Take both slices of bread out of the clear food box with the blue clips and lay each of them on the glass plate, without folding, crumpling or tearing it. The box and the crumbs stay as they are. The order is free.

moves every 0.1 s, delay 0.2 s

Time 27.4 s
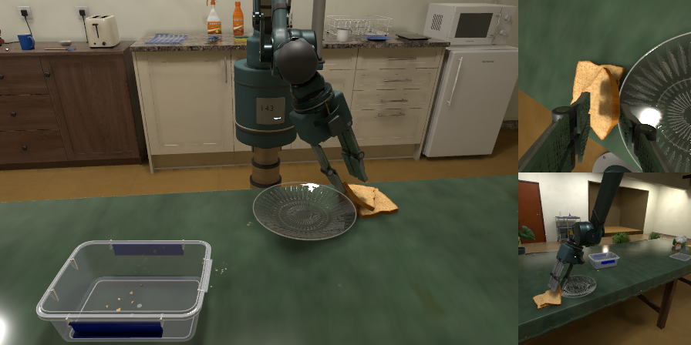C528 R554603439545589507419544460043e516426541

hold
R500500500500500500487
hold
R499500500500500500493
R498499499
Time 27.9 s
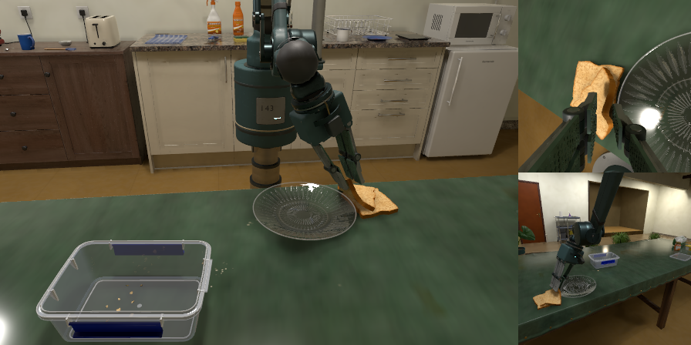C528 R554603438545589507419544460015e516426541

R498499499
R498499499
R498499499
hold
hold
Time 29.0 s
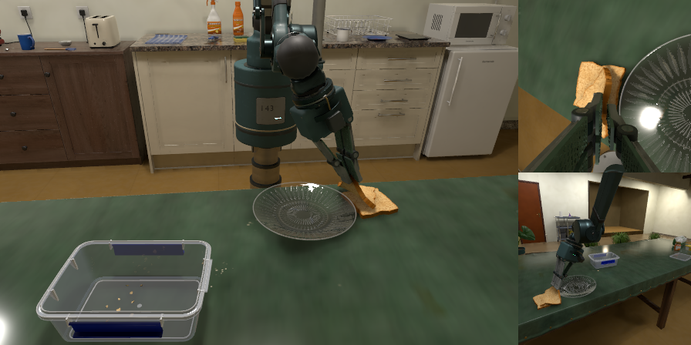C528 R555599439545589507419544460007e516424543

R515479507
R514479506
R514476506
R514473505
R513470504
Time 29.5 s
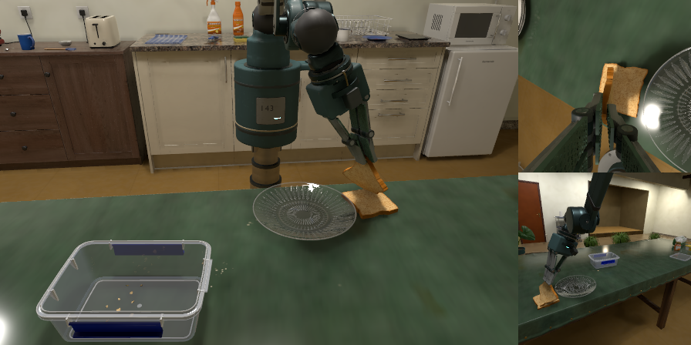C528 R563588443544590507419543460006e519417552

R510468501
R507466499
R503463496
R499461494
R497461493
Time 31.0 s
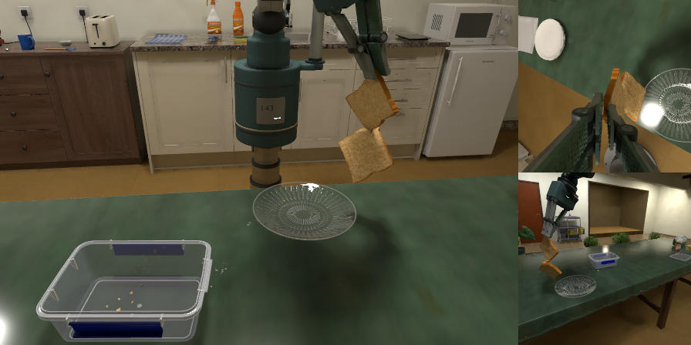C528 R555537430545589507419544460006e515405570

R466501478
R466500478
R466500478
R466501479
R469501480
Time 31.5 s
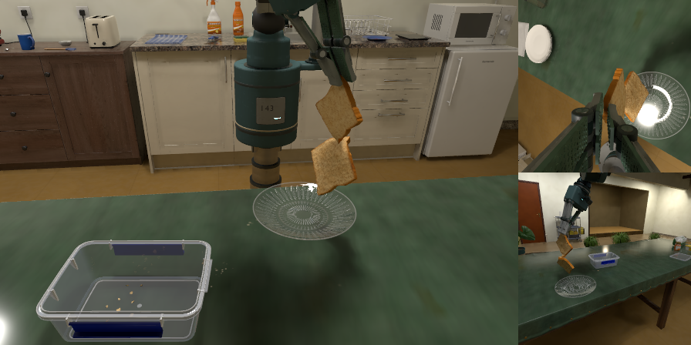C528 R535537418545589507420544460006e508411561

R473500482
R478500486
R484500490
R489500493
R495500496
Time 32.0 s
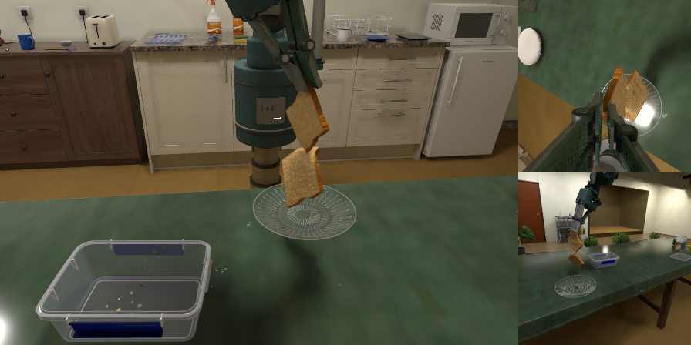C528 R519537408545589507420544460006e501417552

hold
R500500500
hold
hold
hold
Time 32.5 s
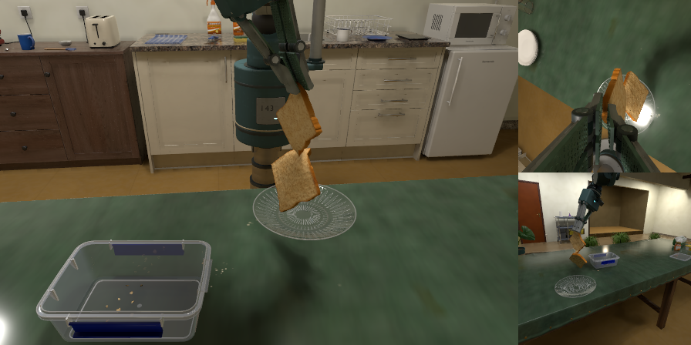C528 R516537406545589507419544460006e500418551

hold
hold
hold
hold
hold
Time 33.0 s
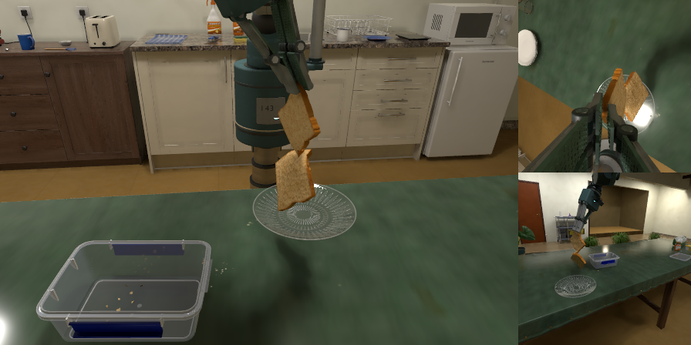C528 R516537406545589507419543460006e500418551

hold
R501502501
R503510503
R506518506500498500500
R508523507500497500500
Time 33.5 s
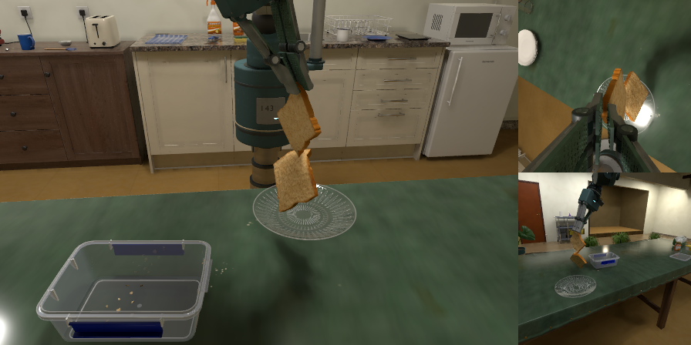C528 R516537406545589507419543460006e500418551

R509525508501497500500
R510524511501497500500
R510522513500496500500
R511518517500495500500
R511517519501495500500
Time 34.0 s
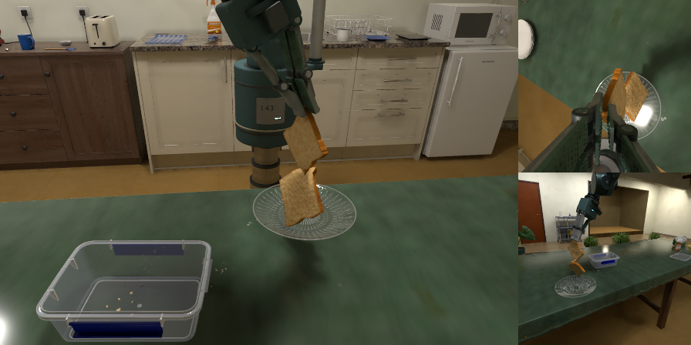C528 R521550410545589509421544457006e502419549

R512516520501495501500
R512516519500496501500
R513516520500496500500
R511517520501497500500
R510517518501498500500
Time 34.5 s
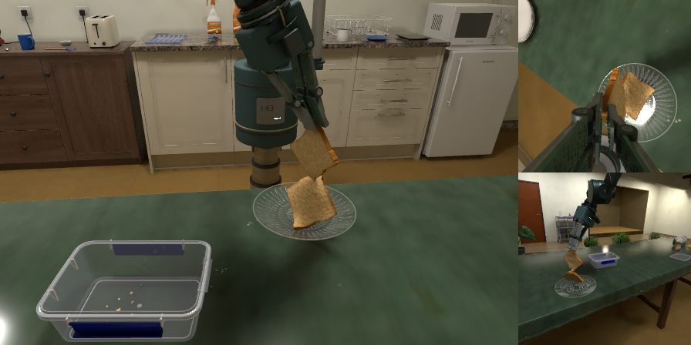C528 R527560420544589512425543450006e505418551

R510517517501498500500
R509518516
R508518513501500500500
R506518511501502500500
R505518508501503500500
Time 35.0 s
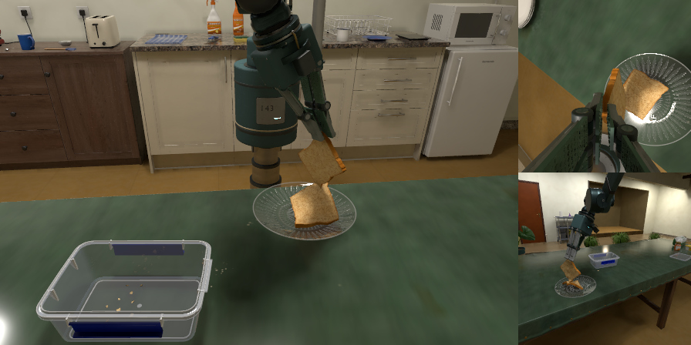C528 R533570431543589513427543447006e507417552

R501517504501504500500
R496516500500505501500
R489512496500505501500
R484509493500506500500
R481509491500506500500
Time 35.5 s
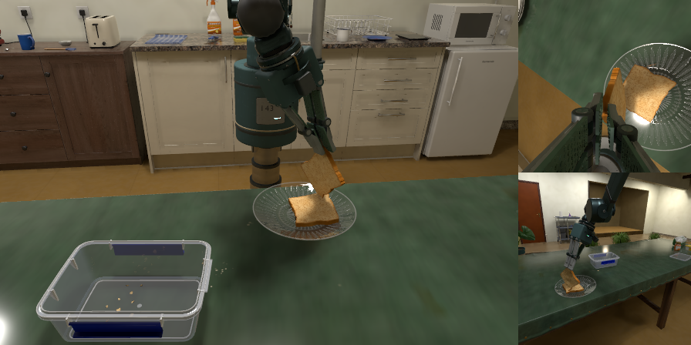C528 R535580434544589511424544452006e507419550

R480509492500505500500
R479512492500505500500
R480514492500505501500
R481516493500504501500
R482517494500504500500
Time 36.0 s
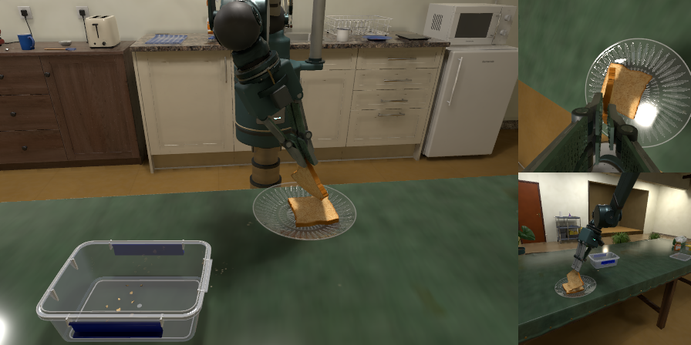C528 R524586430546589506419544461006e502422546

R484518494500503500500
R486518494500502500500
R487518495500502500500
R489518496501502500500
R491516498501501500500
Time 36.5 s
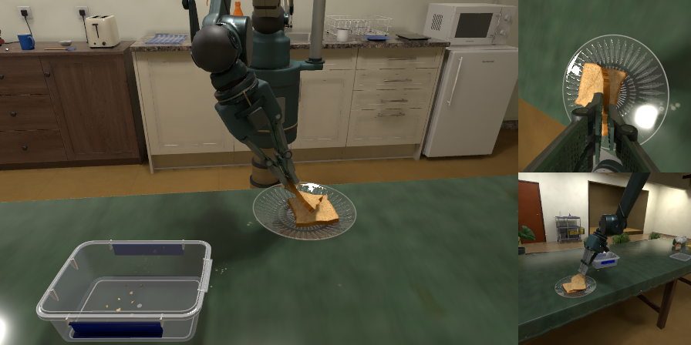C528 R515595426547588504417545467006e496428540

R493516498500501500500
R494515498500501499500
R494513498
R496507499
R500502500
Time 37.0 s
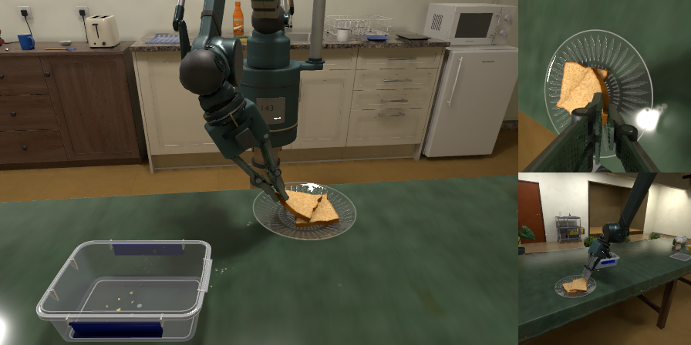C528 R510605425548587503417547469006e493435534

hold
hold
R500499500500500500538
hold
hold
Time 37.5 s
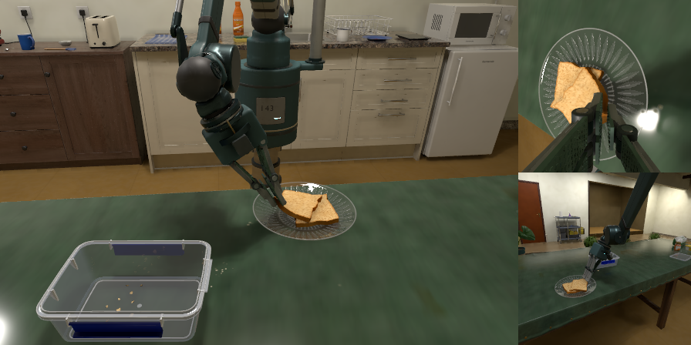C528 R509607425549587503417547469006e492436533

hold
hold
hold
R499500500
R497499499
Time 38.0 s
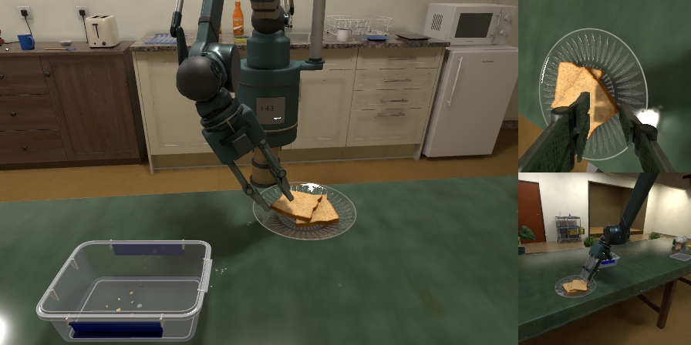C528 R509607424549587503417547469044e492436533

R494498498
R492498497
R492498497
R494498498
R495498498
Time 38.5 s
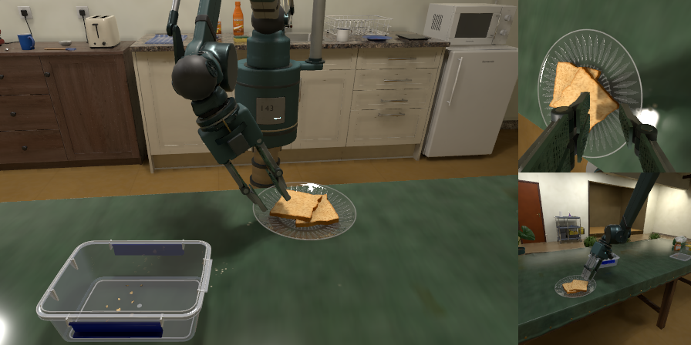C528 R507606424549587503417547469044e491436533

hold
hold
hold
R498490501
R496478502500501501504
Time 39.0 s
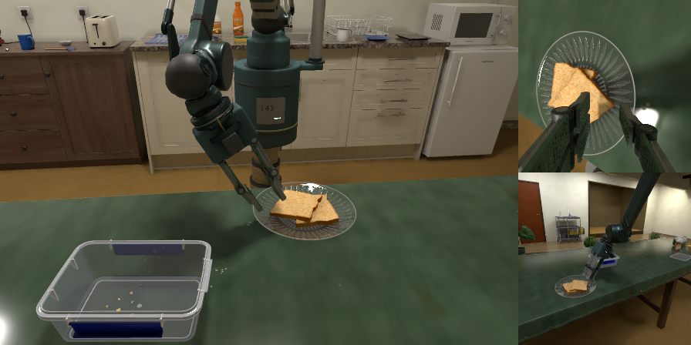C528 R505605423549587503417547469044e490436533

R496467504498502502500
R497462505496503503517
R499462510493505506500
R502465512490507508529
R504465514489507509500
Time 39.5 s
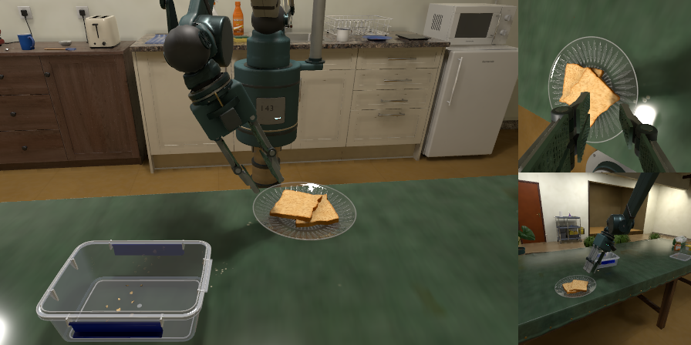C528 R503592424546589500415544470046e492427542

R504465514488508509511
R504467514488508509500
R503469513489507508504
R503476509492506506500
R502483507494504505500
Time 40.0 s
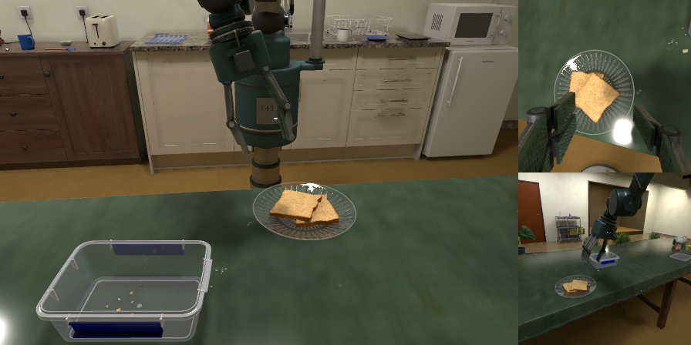C528 R504572432529593476406523476086e501405570

R501492503496502503500
R501497501
hold
hold
hold
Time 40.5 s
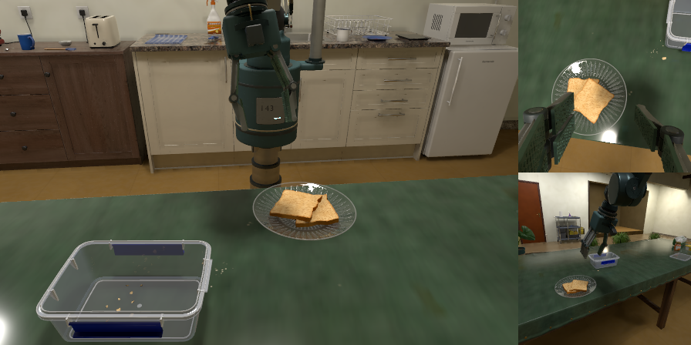C528 R505564435519592466403513481090e505399583

hold
hold
hold
hold
hold
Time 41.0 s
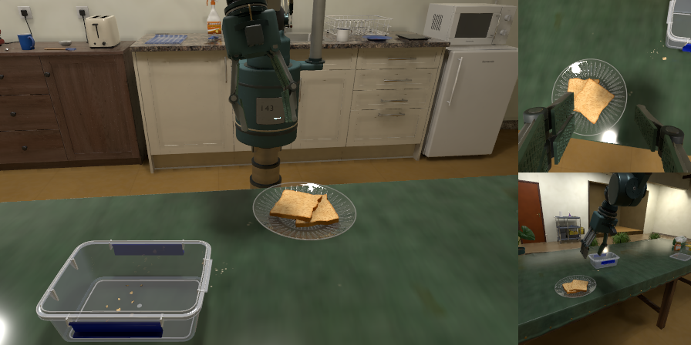C528 R505564435520592466403514481090e504399582

hold
hold
hold
hold
hold
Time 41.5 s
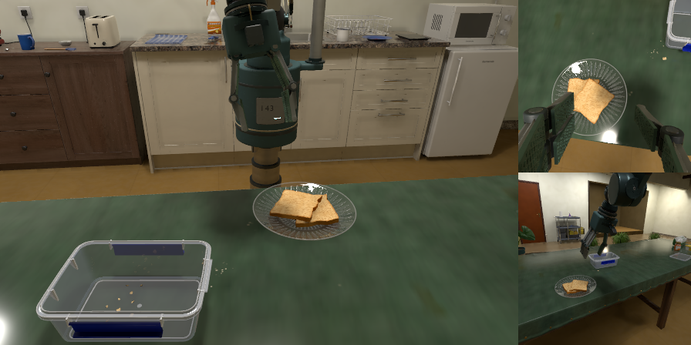C528 R505564435520592466403514481090e504399582

done
